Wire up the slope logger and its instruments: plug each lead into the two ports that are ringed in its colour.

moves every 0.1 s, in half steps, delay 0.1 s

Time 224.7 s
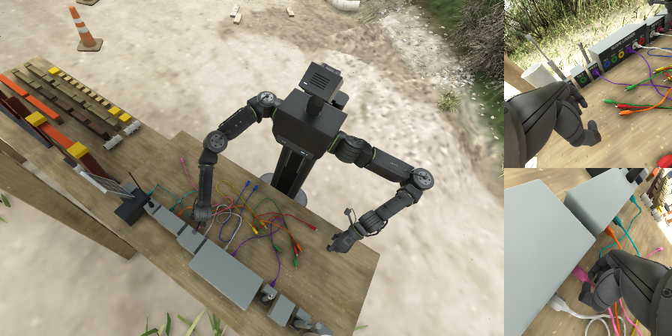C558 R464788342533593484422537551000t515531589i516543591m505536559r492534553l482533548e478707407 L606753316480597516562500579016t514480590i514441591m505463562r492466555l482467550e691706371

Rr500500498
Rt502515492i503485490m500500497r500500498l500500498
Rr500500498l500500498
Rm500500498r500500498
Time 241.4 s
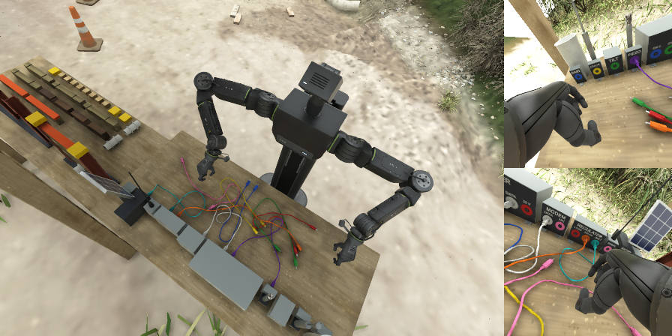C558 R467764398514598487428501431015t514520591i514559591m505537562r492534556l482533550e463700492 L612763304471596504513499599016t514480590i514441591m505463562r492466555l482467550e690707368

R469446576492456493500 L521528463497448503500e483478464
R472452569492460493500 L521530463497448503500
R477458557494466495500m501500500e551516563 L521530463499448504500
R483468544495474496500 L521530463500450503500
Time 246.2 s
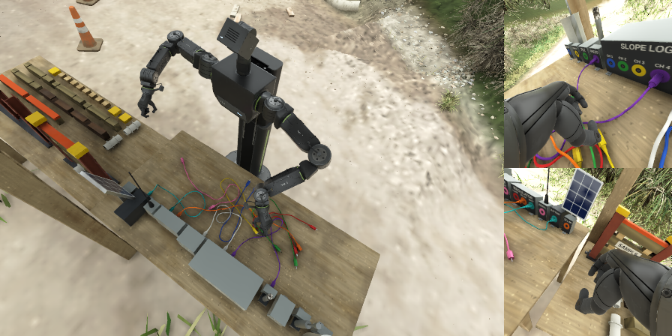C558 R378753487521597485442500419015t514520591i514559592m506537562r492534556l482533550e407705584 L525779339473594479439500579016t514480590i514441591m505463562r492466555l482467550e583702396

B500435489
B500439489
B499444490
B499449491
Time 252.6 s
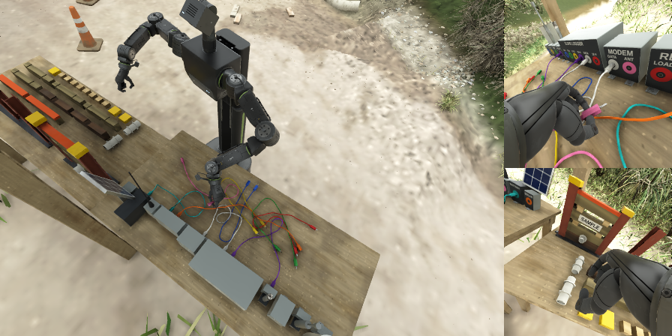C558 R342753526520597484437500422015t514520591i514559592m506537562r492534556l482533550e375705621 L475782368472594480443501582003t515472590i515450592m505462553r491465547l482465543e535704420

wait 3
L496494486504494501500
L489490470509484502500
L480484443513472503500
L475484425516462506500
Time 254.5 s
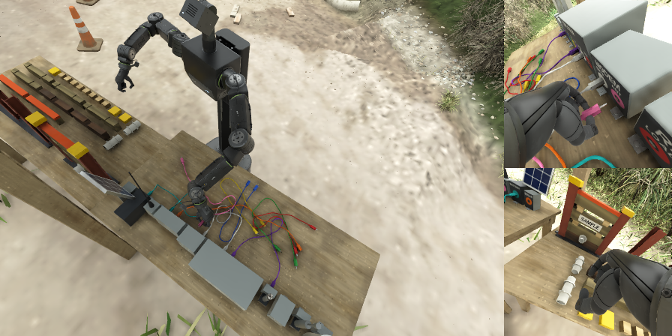C558 R342753526520597484437500422015t514520591i514559592m506537562r492534556l482533550e376705621 L465787344471595484418484554003t514472590i515450592m505462553r491465547l482465543e507710412

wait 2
L495498493501498498500
L489496488503498497500
L486498485
L488498487503498497500
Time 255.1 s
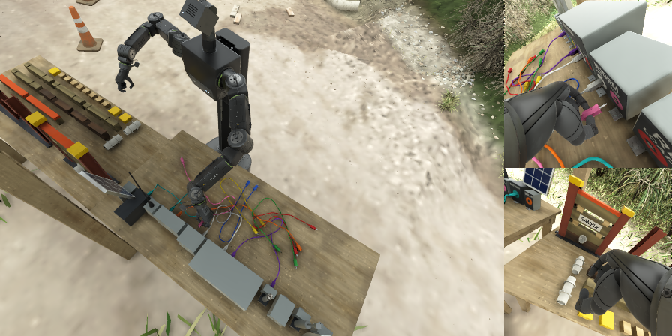C558 R342753526520597484437500422015t514520591i514559592m506537562r492534556l482533550e376705621 L464787343472595485417484554003t514472590i515450592m505462553r491465547l482465543e504710411

L492498488
L494498489
L495498490
L494498492
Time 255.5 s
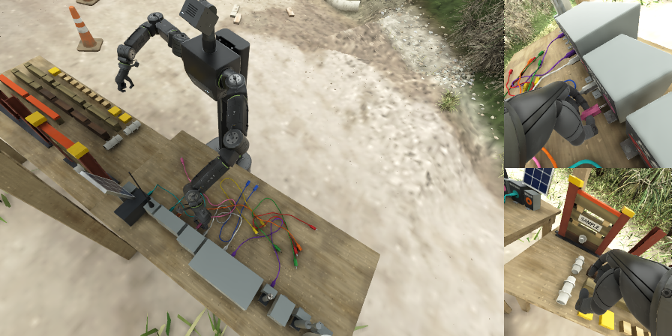C558 R342753526520597484437500422015t514520591i514559592m506537562r492534556l482533550e376705621 L462787341474595486416485553003t514472590i515450592m505462553r491465547l482465543e500711411

L495498493
hold
L498498499499500502500
hold
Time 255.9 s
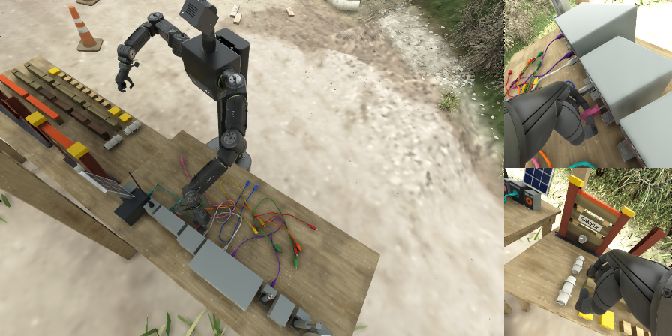C558 R342753526520597484437500422015t514520591i514559592m506537562r492534556l482533550e376705621 L461787340474595486416485553003t514472590i515450592m505462553r491465547l482465543e499712411

hold
hold
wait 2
L497498497
L497498495
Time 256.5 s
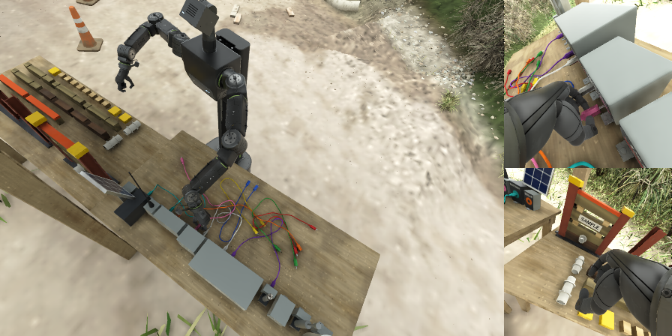C558 R342753526520597484437500422015t514520591i514559592m506537562r492534556l482533550e376705621 L461787340473595485417485553003t514472590i515450592m505462553r491465547l482465543e499712411

L494498492
L491498492
L489500491
L488500490
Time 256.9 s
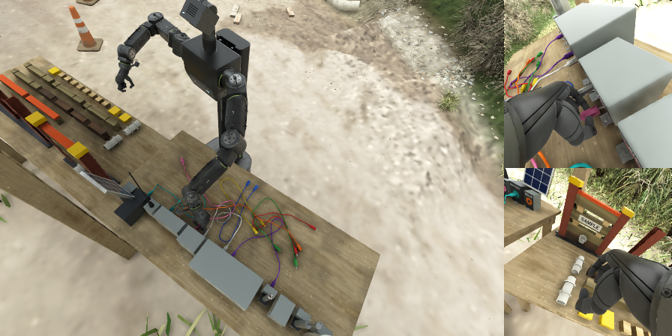C558 R342753526520597484437500422015t514520591i514559592m506537562r492534556l482533550e375705621 L461787339473595485416485553003t512471590i515450593m505462553r491465547l482465543e497712411

L489500491
L488498492
L487498491
L485500490
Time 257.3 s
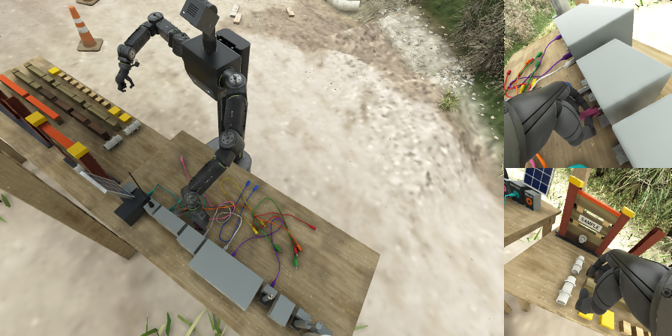C558 R342753527520597484437500422015t514520591i514559592m506537562r492534556l482533550e375705621 L460787338473595485416485553003t511471590i515450593m505462553r491465547l482465543e496713412

L484500488
L485500490
hold
hold
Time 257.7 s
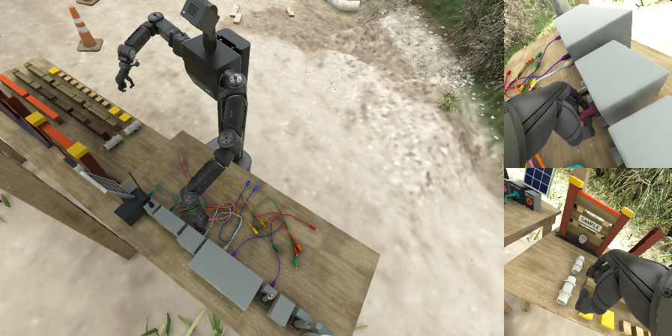C558 R342753527520597483437500422015t514520591i514559592m506537562r492534556l482533550e375705621 L460787337473595485416485552002t510471590i515450593m505462553r491465547l482465543e494714412

L487500491
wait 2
L487502494
L487504497
hold
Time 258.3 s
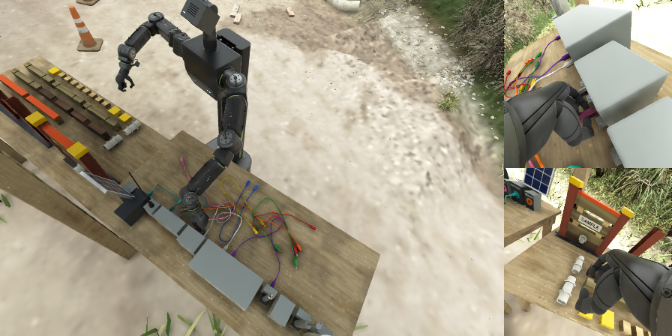C558 R342753527520597483437500422015t514520591i514559592m506537562r492534556l482533550e375705621 L460787337473595485416485552002t509471589i515449593m505462553r491465547l482465543e494714412

L485504495
L482502493
L482502490
hold
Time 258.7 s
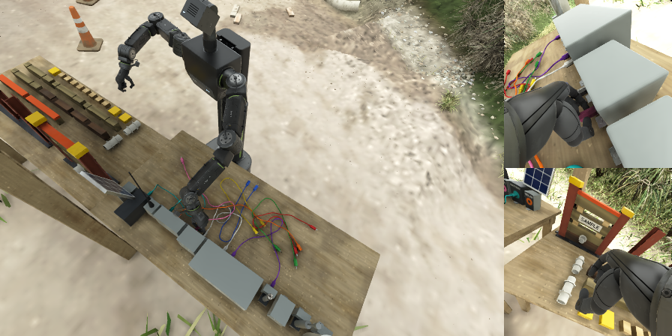C558 R342753527520597483437500422015t514520591i514559592m506537562r492534556l482533550e375705621 L460787337473595485416485552002t509470589i515449593m505462553r491465547l482465543e493714412

hold
hold
hold
L493500496t509480487i506523483r500499500e497492497
L500498500t507485492i504518489
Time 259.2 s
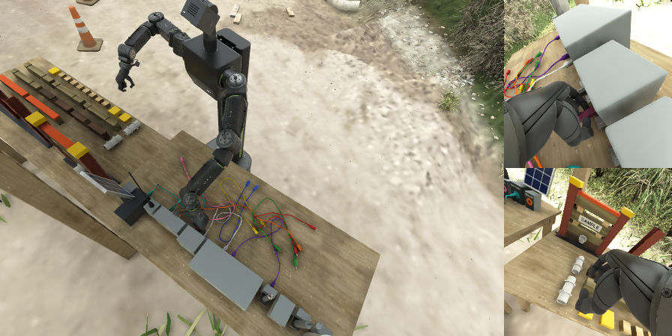C558 R342753527520597483437500422015t514520591i514559592m506537562r492534556l482533550e375705621 L459787337473595485416485552002t508470589i515449593m505462553r491465547l482465543e493714412

L503498503t502494498i501507497
L503498505t499500500i500500501r500501500
Lt500501500i500499500
Lt500502499i500499499
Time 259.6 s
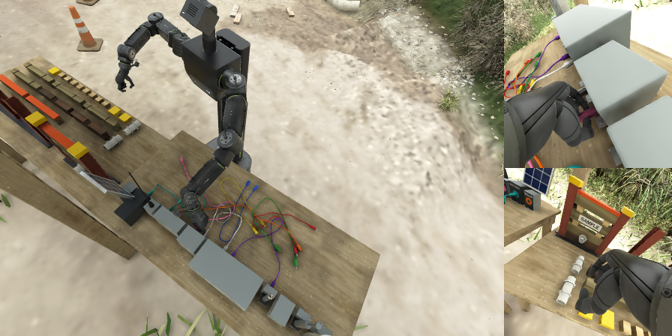C558 R341753526520597484437500422015t514520591i514559592m506537562r492534556l482533550e375706621 L459787337473595485417485553004t508472590i514448594m505462553r492465547l482465543e495712411

Lt500502500i500499499
L505498504t501505500i500495499m500500501r500500501l500501501
L509500511t504506501i500495499m500501505r500501503
L513502519t505503501i500497499m500502506r500499504l500502504
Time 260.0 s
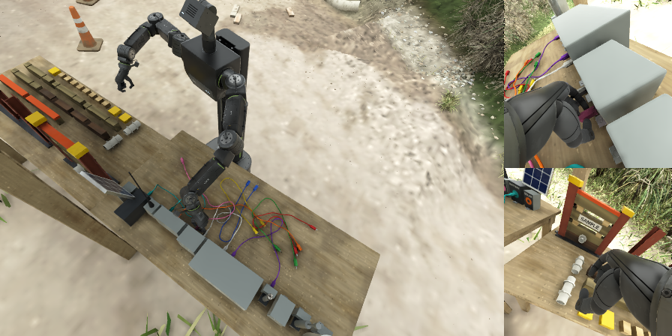C558 R341753526520597484437500422015t514520591i514559592m506537562r492534556l482533550e376706621 L460787338473595485417485553010t508476589i514444593m505462554r492465547l482465543e496712411

L517504526t504501501m500501506r500501505l500501503
L520504528m500500505l501502503
L516502522t502500500i500501500r500500502l501500504
Lr500500502
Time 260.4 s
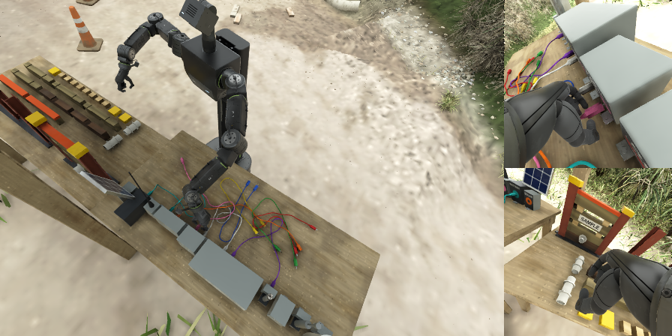C558 R342753526520597484437500422015t514520591i514559592m506537562r492534556l482533550e376706621 L462787341473595485417485553012t513478591i514443592m505464561r492466553l482467547e502710411

hold
Lt500497500i500503500r500500502l500500501
Lt500495500i500505500
L502500501i500505500
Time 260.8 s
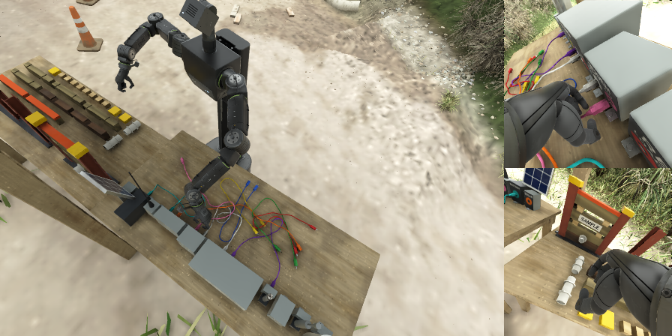C558 R342753526520597484437500422015t514520591i514559592m506537562r492534556l482533550e376706621 L463788342473595485417485553010t514477590i515445592m505463562r492466555l482467550e502710411

Li501505500
Li500505500
Lt500498500i500505500
Lt500498500i500505500
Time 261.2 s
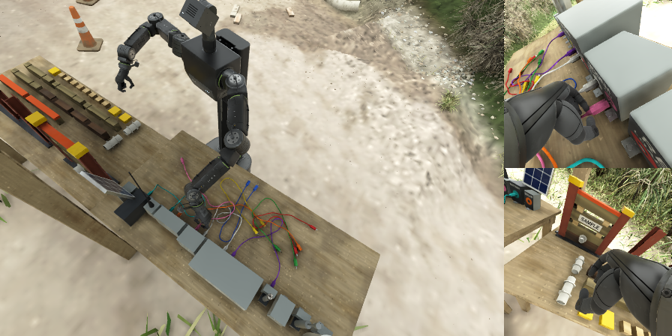C558 R342753526520597484437500422015t514520591i514559592m506537562r492534556l482533550e376706621 L463788342473595485417485553003t514473590i515451592m506463562r492466555l482467550e502710411

Lt500497500i501505499
Lt500496500i500501500
Lt501497499i501504498
Lt501490495i502511494m500500498r500500498l500500498
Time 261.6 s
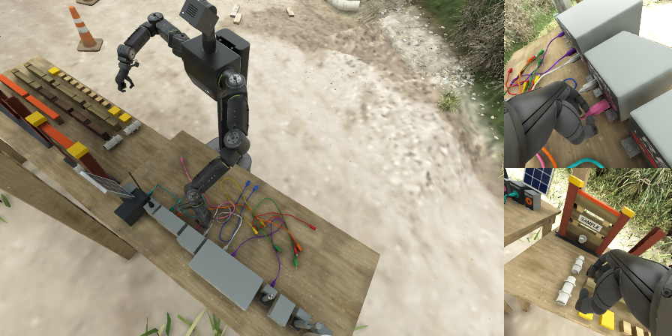C558 R342753526520597484437500422015t514520591i514559592m506537562r492534556l482533550e376706621 L463788342473595485417485553000t514471591i515454593m506463562r492466555l482467550e502710411

Lt502485491i503516489m500500497
Lt502484490i503517488r500500498l501500498
Li503516488m500500497r500500498l501500498
Lr500500498
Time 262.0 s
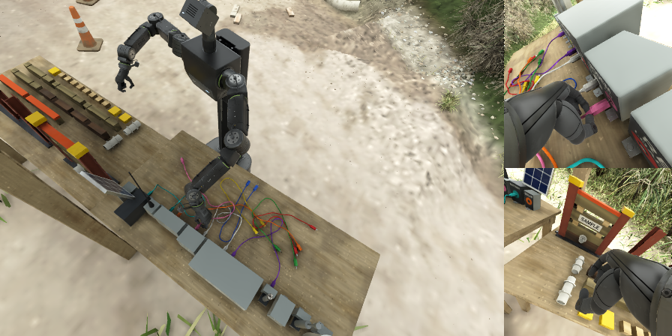C558 R342753526520597484437500422015t514520591i514559592m506537562r492534556l482533550e376706621 L463788342473595485417485553000t514469590i516456592m506463559r492466553l482467548e502710411

Lm500500497r500500498l500500498
Lr500500498l500500498
L500498500
Lm500500498r500500498l500500498
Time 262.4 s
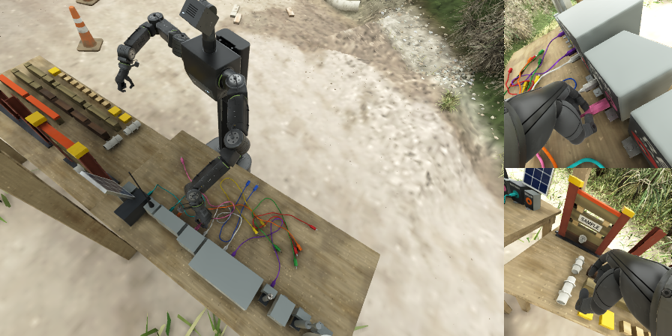C558 R342753526520597484437500422015t514520591i514559592m506537562r492534556l482533550e376706621 L463788342473595485417485553000t514468589i516456591m506463556r492466551l482467546e502710411

L498496499
L497496497
L495496493m500499498r500499498l500499499
L494496492
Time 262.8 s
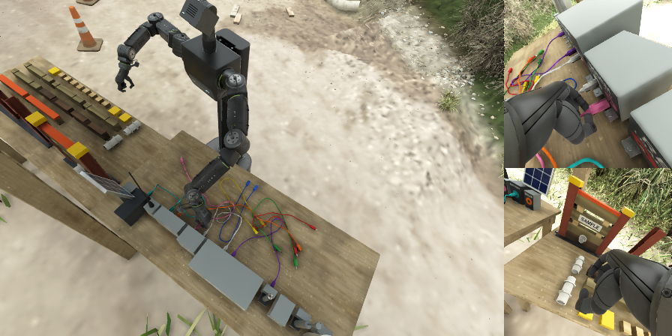C558 R342753526520597484437500422015t514520591i514559592m506537562r492534556l482533550e376706621 L463788342473595485416485553000t514468588i516456592m506463554r492466549l482467544e502711411

L491496489
L488496490
L485498487t504486493r499499499l500499499
L485498484
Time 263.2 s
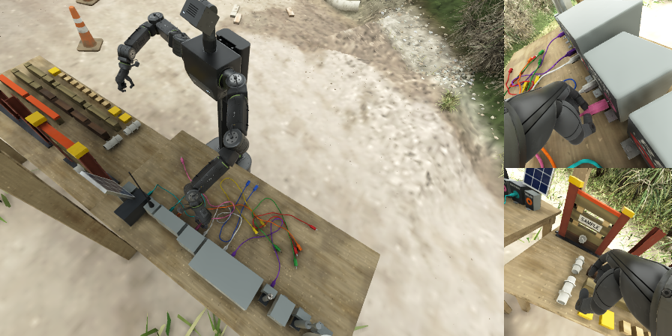C558 R342753527520597484437500422015t514520591i514559592m506537562r492534556l482533550e375706621 L462788342473595485416485553000t513467587i516456592m506462553r492465548l482466543e500711411

L483498483
L482498481
hold
hold
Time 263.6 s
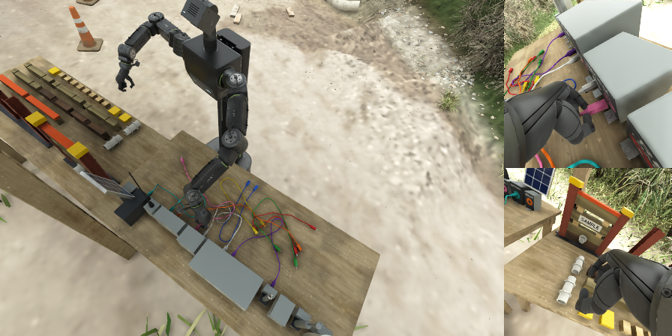C558 R342753527520597483437499422015t514520591i514559592m506537562r492534556l482533550e375706621 L462788341474595485416485552000t513466587i516456592m506462553r491464547l482465542e499712411

hold
hold
L485498484
L488496490
L491496492
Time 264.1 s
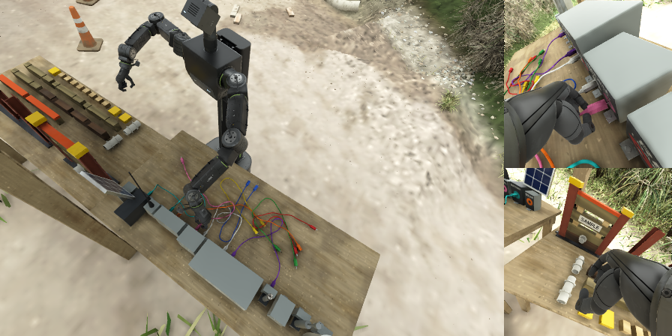C558 R342753527520597483437499422015t514520591i514559592m506537562r492534556l482533550e375705621 L462788341473595484416485552000t513466587i516455592m506462553r491464547l482465542e499712411

L492496493
hold
L488496490
L486496485
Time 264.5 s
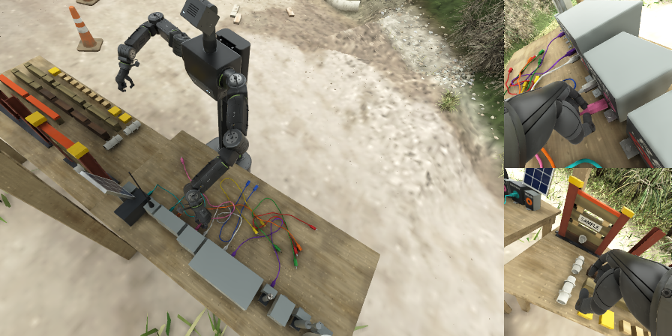C558 R342753527520597483437500422015t514520591i514559592m506537562r492534556l482533550e375706621 L462788342473595485416485552000t513466587i516455592m506462553r491464547l482465542e500711411

L483496483
L482498481
L480498480
hold
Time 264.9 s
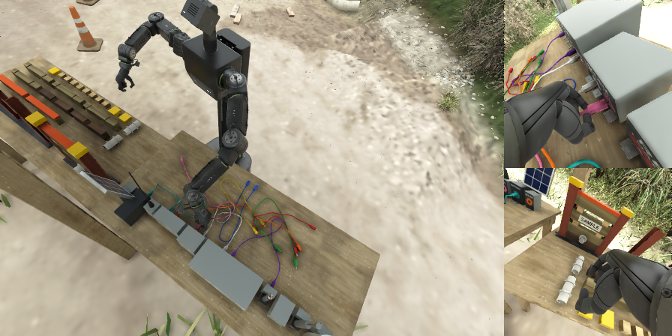C558 R342753527520597483437499422015t514520591i514559592m506537562r492534556l482533550e375706621 L462788341474595485416485552000t513466587i516455592m506462553r491464547l482465542e499712411

hold
hold
hold
L491496489t505483490i505521483r500499500
L498496499i505521482
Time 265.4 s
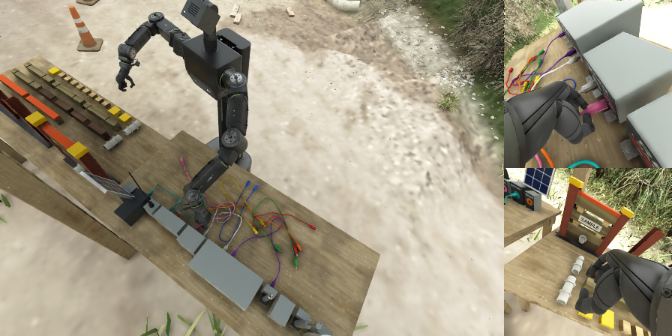C558 R342753527520597483437499422015t514520591i514559592m506537562r492534556l482533550e375705621 L462788341473595484416485552000t512466587i516455592m506462553r491464547l482465542e499712411

L502496501t504489494i503515488m500500502r500500501l500500501
L502496501t502502501i500500496m500500505r500502505l500501502
L502494501t502511503i499489500m500502507r500501505l501503505
Lt501513503i498487500m500501507r500501504l501502506
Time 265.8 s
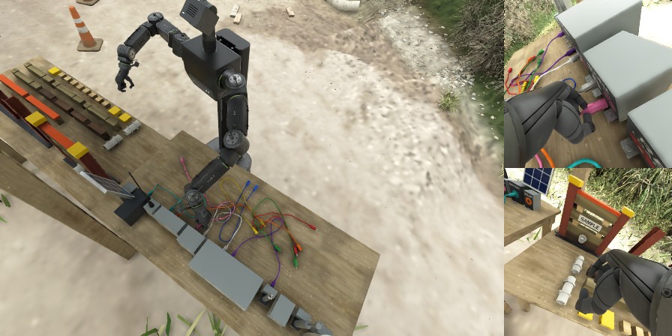C558 R341753526520597484437500422015t514520591i514559592m506537562r492534556l482533550e375706621 L462788342473595485417485553000t514468588i515452591m506463557r491466551l482466545e501711411

Lt501512503i499489501r500500503
L502498501t500505501m499499503
L500498497t500501500i500499500r500500502l500500501
L495496490t500499500i500501500l500500501e477496499
